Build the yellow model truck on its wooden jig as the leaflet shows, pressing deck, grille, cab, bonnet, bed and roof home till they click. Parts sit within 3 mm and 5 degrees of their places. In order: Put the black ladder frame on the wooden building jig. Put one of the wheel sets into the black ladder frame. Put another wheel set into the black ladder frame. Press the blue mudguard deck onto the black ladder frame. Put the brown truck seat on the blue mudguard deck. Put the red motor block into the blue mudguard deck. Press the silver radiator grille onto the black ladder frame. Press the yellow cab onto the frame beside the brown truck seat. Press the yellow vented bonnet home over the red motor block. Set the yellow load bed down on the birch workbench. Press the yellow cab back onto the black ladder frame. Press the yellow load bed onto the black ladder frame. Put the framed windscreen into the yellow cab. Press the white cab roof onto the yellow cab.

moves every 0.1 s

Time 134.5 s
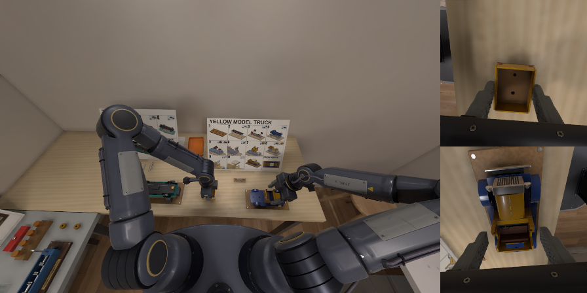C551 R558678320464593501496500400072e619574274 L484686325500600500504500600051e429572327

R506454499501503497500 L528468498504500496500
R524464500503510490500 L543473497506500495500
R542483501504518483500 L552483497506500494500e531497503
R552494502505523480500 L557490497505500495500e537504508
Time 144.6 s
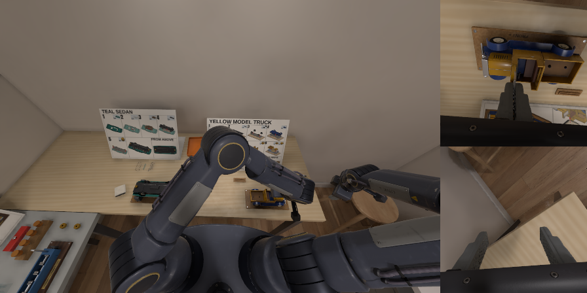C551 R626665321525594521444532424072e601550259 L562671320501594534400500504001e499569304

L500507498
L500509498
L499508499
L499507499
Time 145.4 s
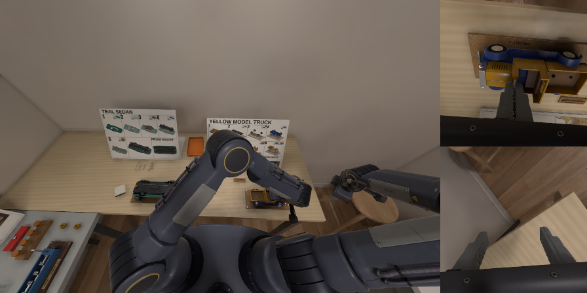C551 R626665321525594521444532424072e601550259 L562678320501594534400500504001e502572304

L499503499e501504503
Le501502501
hold
hold
hold
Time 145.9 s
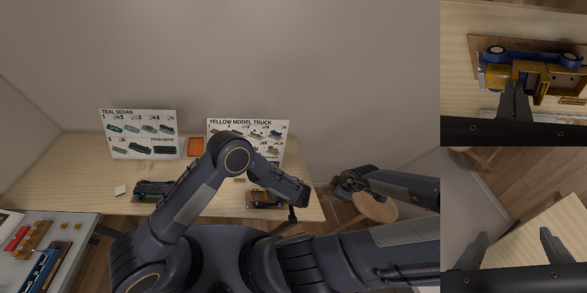C551 R626666321525594521444532424072e601550259 L562679320501594535400500504001e502573305

L499499499500499499515
L499499499500499499513
L499499499500500500500
hold
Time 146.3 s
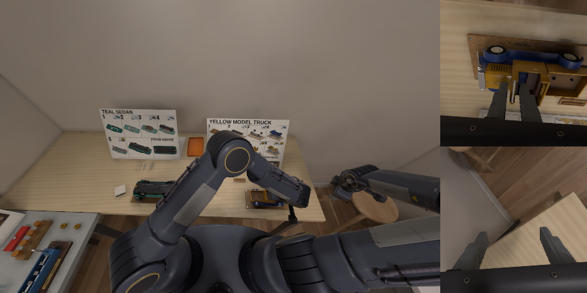C551 R626666321525594521444532424072e601550259 L562679320501594535400500503016e502573305

hold
hold
hold
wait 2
L499487499
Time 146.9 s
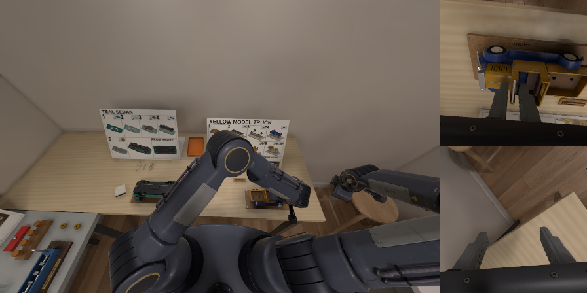C551 R626666321525594521444532424072e601550259 L562679320501594534400500503014e502573305

L496474500500500500540
L484466500500499499540
L469466501499498499540
L453475503499497499540e459470506
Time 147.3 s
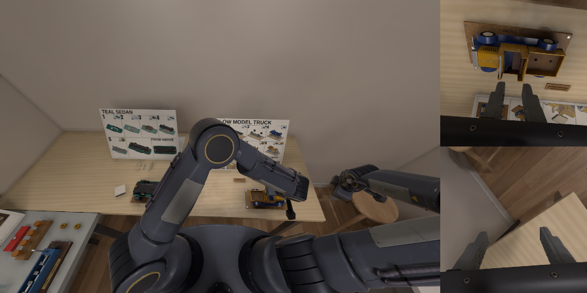C551 R626666321525594521444532424072e601550259 L553665321502594534400501501030e493563305

L442487504499497498540e454474507
L438494503498496498536
L438495503498496498500
L438495503498496499500
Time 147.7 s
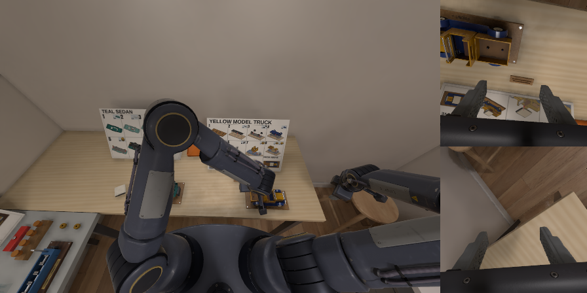C551 R626665321525594521444532424072e601550259 L527662322503595532400505496074e473551306

L438495503498496499500
L439495503498496498500e451484494
L438495504498496498500e450486491
L439495503498496499500e452488485
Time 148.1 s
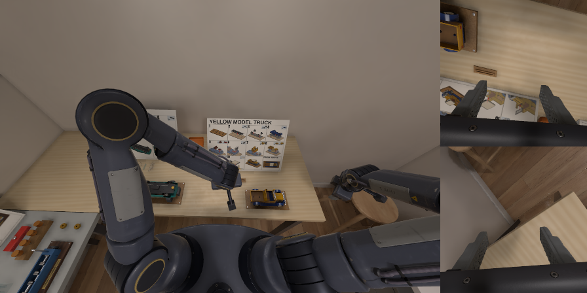C551 R626666321525594521444532424072e601550259 L501660324504595529401508490074e451544302

L438495503498496499500e451489480
L438496503498496499500e452491475
L439496503498496499500e455493471
L437497503498496499500e458495468
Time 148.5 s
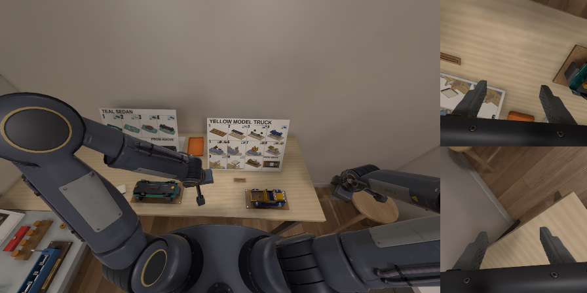C551 R627665321525594521444532424072e602550259 L474658326505596527402509484074e431540292

L438498503498496499500
L438500503497496499500
L438502503496496500500
L438503503496496501500
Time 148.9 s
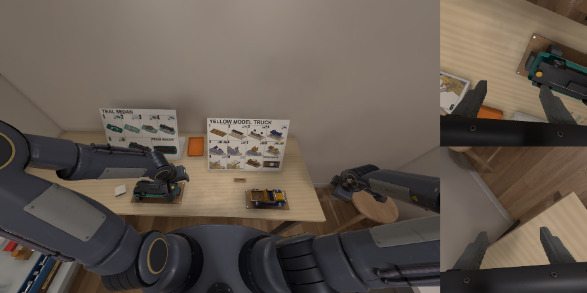C551 R627665321525594521444532424072e602550259 L448659328505597522403510478074e417539278

L438504503495496501500
L438504503495496501500
L437504503495496501500
L437504502496496501500
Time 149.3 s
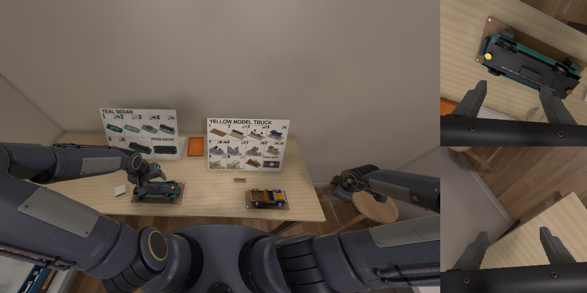C551 R627665321525594521444532424072e602550259 L421661329503599515405508470074e411540274

L439504502496496501500
L439504502495497501500
L438504503495497501500
L439504503495496501500e480514507
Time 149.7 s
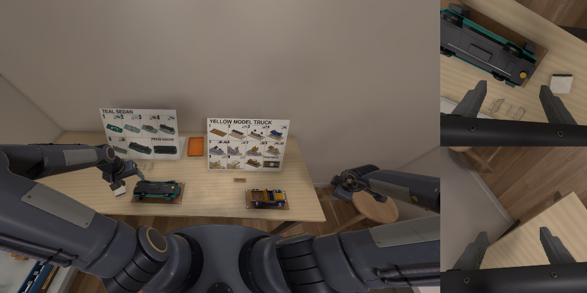C551 R627665321525594521444532424072e602550259 L394663331502600508407505465074e405544275

L438506502495495501500
L441511502496496501500
L444519502496496501500
L457533502497497501500
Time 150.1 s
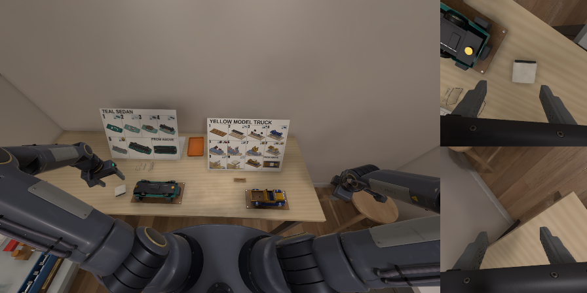C551 R627665321525594521444532424072e602550259 L370669332501600502409502459074e395553281

L474544501498498501500
L488542500499498502500
L497530499
L501515499500500501500
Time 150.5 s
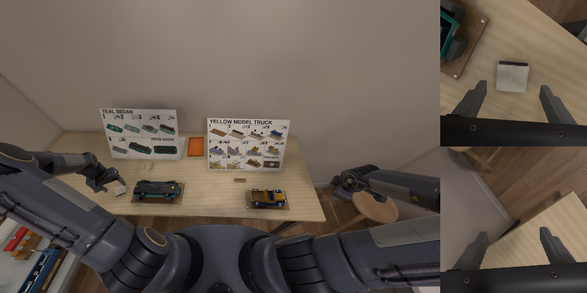C551 R627665321525594521444532424072e602550259 L365685332500600500410500457074e388565288

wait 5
L501500499
hold
hold
hold
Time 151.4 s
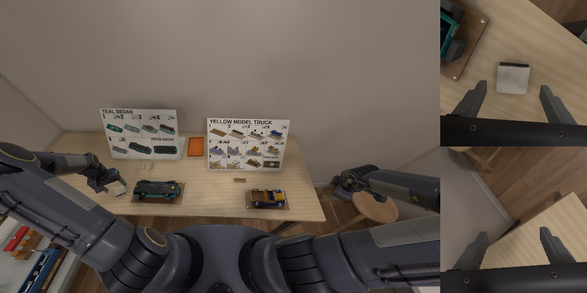C551 R627665321525594521444532424072e602550259 L365686332500600500410500457074e388565289

L501510500
L502521500
L501523500
L500517499
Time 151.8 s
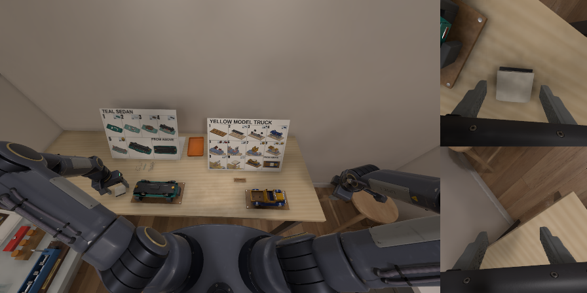C551 R627665321525594521444532424072e602550259 L366693333500600500410500457074e386570292

L500509499
hold
hold
hold
L500499499500500499460
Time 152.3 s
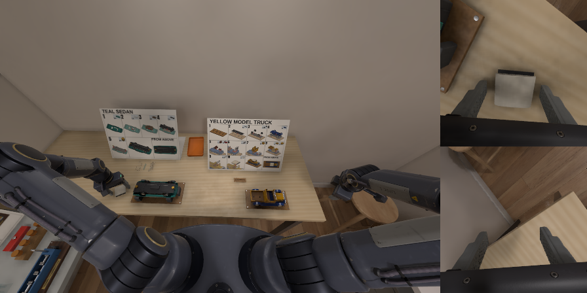C551 R627665321525594521444532424072e602550259 L366695333500600500410500457074e385572293

L500500499500500499460
L500500499500501500460
L501499499500501500460
L501499499500500500460
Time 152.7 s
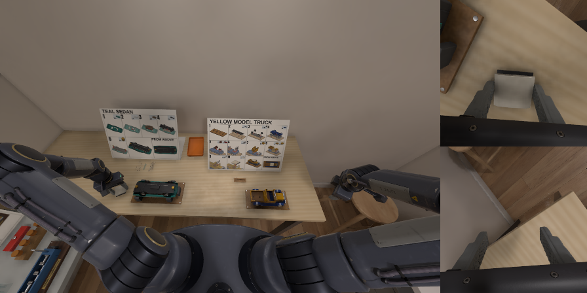C551 R627665321525594521444532424072e602550259 L366695332500600500409500458053e385572293

L500499499500500500490
L500499499500500500490
L500499499501500500490
hold
L500500499500500500500
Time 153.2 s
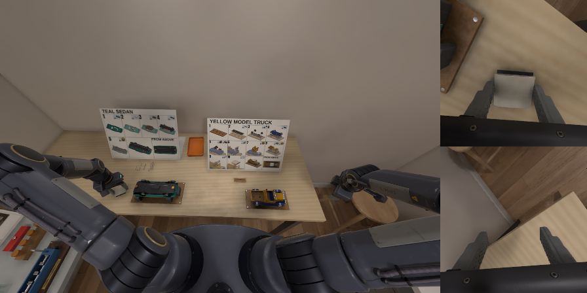C551 R627665321525594521444532424072e602550259 L366695332500600500409501458053e385572293

hold
hold
hold
L500487499
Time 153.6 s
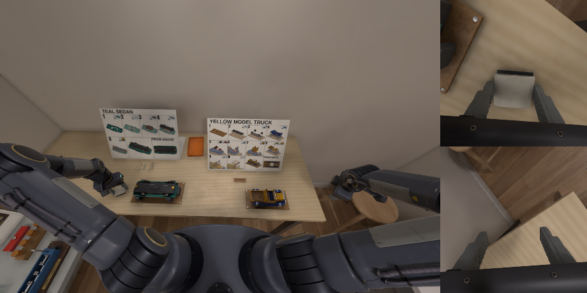C551 R627665321525594521444532424072e602550259 L366695332501600500409500457053e385572293

L500473499500499500500
L502458500e510474483
L507450499500498500500
L521453495501496499500
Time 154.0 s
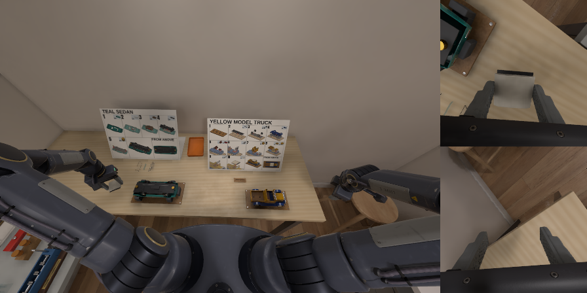C551 R627666321525594521444532424072e602550259 L368677332500600501411500455053e390561286

L539464493501494498500
L551477491501494498500
L558488491502493498500
L558495490502493497500
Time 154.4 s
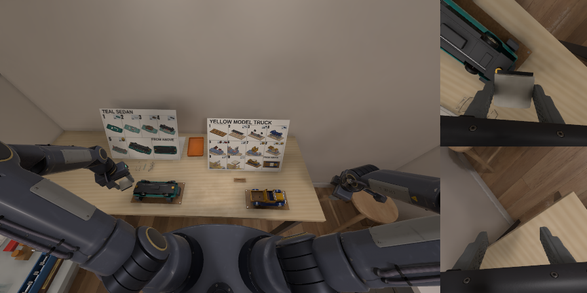C551 R627666321525594521444532424072e602550259 L390668329502600503416504446053e400549280

L559496490502494497500
L559497490502494497500
L560496490502493497500
L558496490501493497500
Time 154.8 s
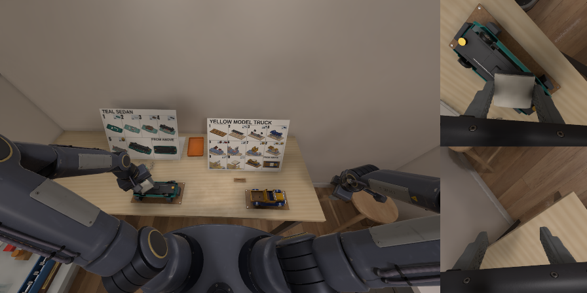C551 R627666321525594521444532424072e602550259 L416667325506600506422508438053e408543278

L559496490501494497500
L558497490502494497500e513495502
L560496490502493497500
L560496490501493496500
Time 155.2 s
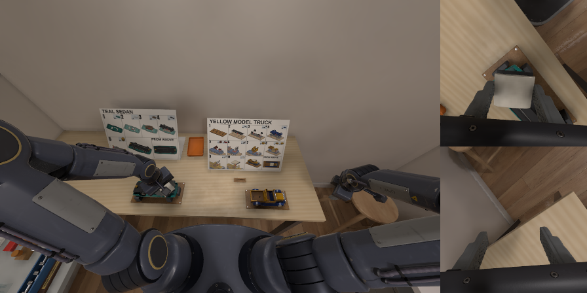C551 R627665321525594521444532424072e602550259 L441665321508599509428512431053e415540279

L560496490501493496500
L560497490502493497500
L559497490502493497500
L560496490501493496500
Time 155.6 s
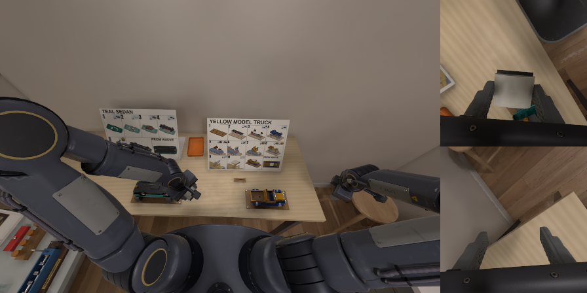C551 R627665321525594521444532424072e602550259 L467664317511599513436517425053e427538285

L558496490501494496500
L559497491501493496500e542498510
L560497492501492497500
L559498494499491497500
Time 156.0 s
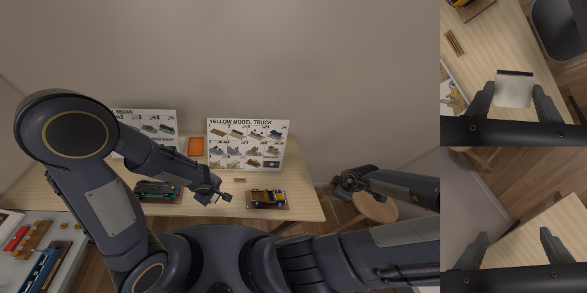C551 R627665321525594521444532424072e601550259 L493662313514598515445520419053e446537289

L558500497498490498500
L557502501497489499500
L558504503496487501500e543515515
L558506506494486502500
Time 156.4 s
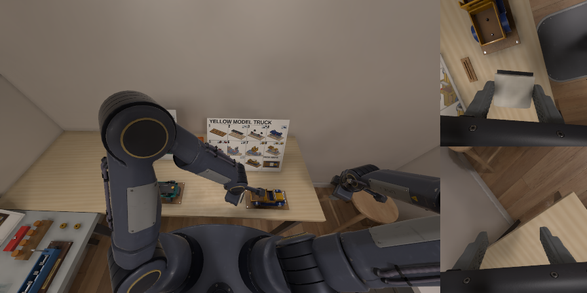C551 R627665321525594521444532424072e601550259 L519664314510599512461515409053e465541294

L556506508494485502500
L555506509495485502500
L556507508495485503500
L554508508495485503500
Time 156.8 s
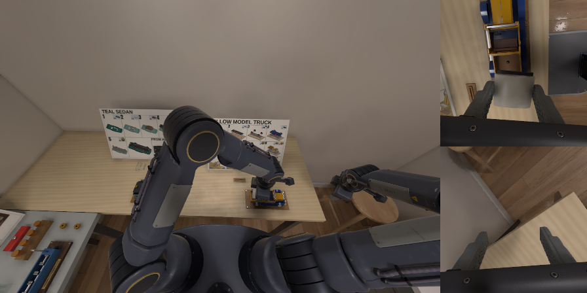C551 R626665321525594521444532424072e601550259 L543667318504600504483505402053e484553299

L550508508496486503500
L537510505497490502500
L523511503498493501500e523521499
L510507502e513510497
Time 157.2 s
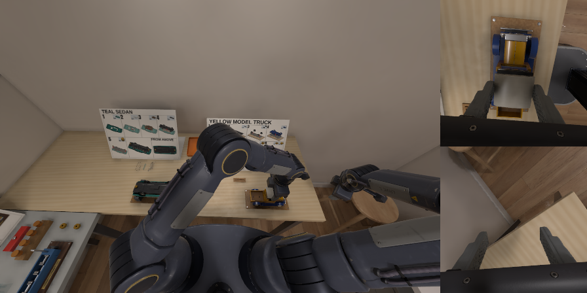C551 R626665321525594521444532424072e601550259 L558672320500600500497500400053e498564300

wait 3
R499499499
hold
hold
L498498499
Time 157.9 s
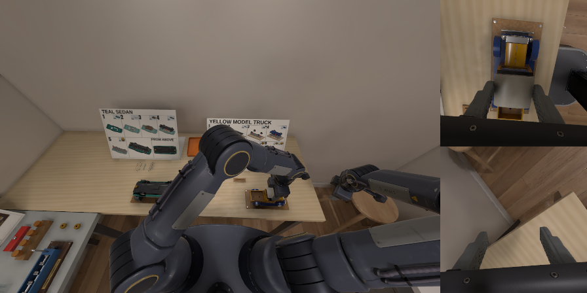C551 R626666321525594521444532424072e601550259 L558672320500600500496500400053e499565300

hold
hold
hold
L499506499
L499512499
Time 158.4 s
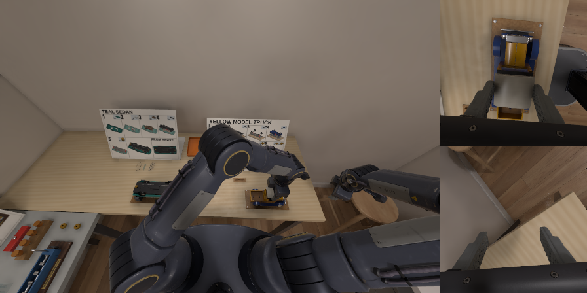C551 R626666321525594521444532424072e601550259 L558673320500600500496500400053e499565300

L499513499500500499500
L499510499
L499507499
L499505499
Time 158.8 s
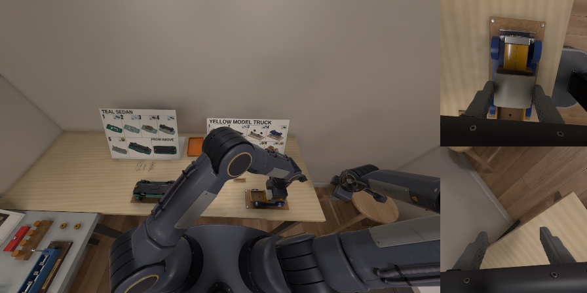C551 R626666321525594521444532424072e601550259 L558678320501600500496500400053e501568301

L499505499
L499506499
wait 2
L498501499
L498496499
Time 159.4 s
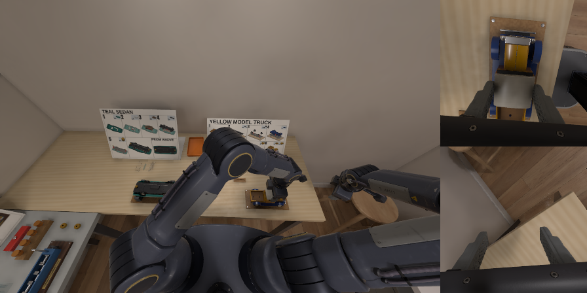C551 R626666321525594521444532424072e601550259 L558678320501600500496500400053e501568301

hold
L499496499
hold
hold
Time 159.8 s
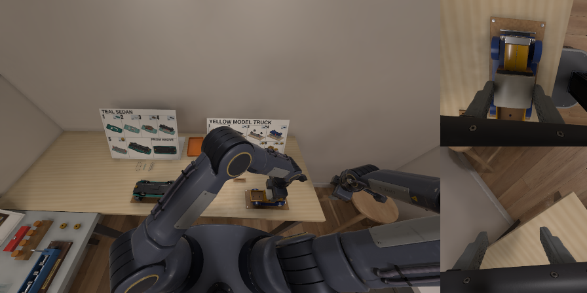C551 R626665321525594521444532424072e601550259 L558677320501600500496500400053e500567301

hold
L499501499
L499503499500500500514
L499502499500500500513
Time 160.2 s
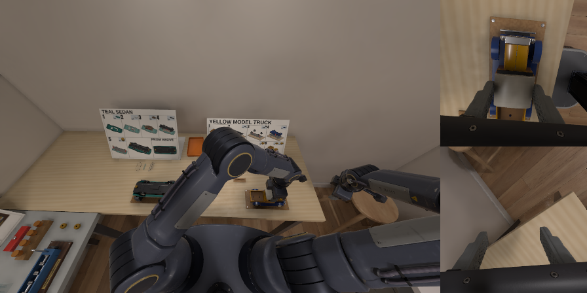C551 R626666321525594521444532424072e601550259 L558678320501600500496500400053e501568301

hold
hold
hold
hold
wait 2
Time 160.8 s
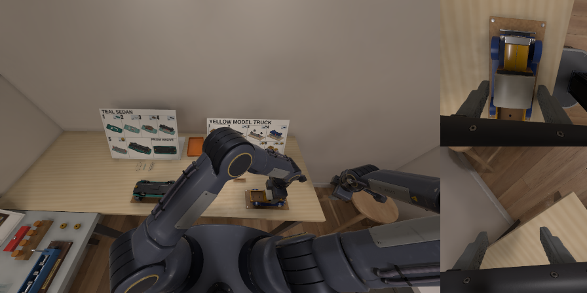C551 R626666321525594521444532424072e601550259 L558678320501600500496500400066e501568301

L499488499
L497476499501500500513
L488466502502502499500
L475462506503504498500
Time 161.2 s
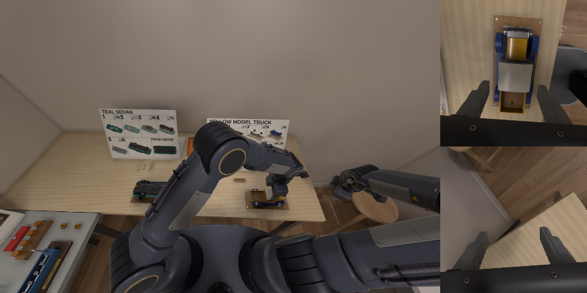C551 R626666321525594521444532424072e601550259 L554667321502600502494502400066e497562299

L460468510505506497500e460468498
L450478512506508497500e456470498
L446483514507509497500e456473496
L446484515508509497500e456475493
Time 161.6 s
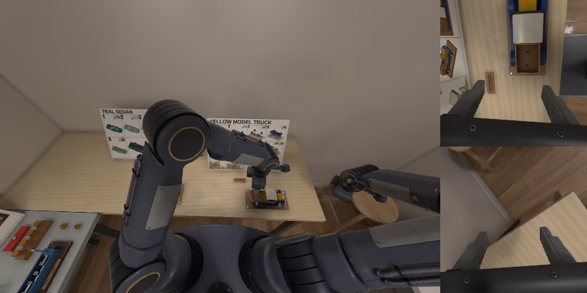C551 R626665321525594521444532424072e601550259 L534657327508599511483512402079e478548297

L446485514508508498500e455479491
L445484514508508498500e454481490
L444485514507509499500e454484489
L443487514507509501500e455488488
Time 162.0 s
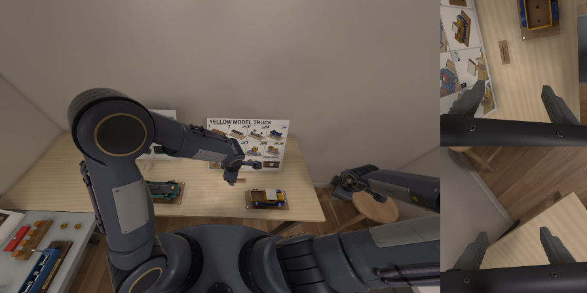C551 R626666321525594521444532424072e601550259 L510651334513597521470524407079e458539293

L444489513506508502500e459492487
L444490513505508504500e461494486
L443492513504508505500
L442493514504508506500
